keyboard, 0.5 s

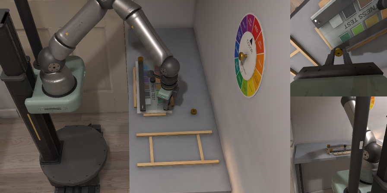R 94 1053 872, 0 100 0, 42 0 91, 26. Base. Camera 1103, 0 75 66, 100 0 0

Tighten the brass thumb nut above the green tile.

> z13
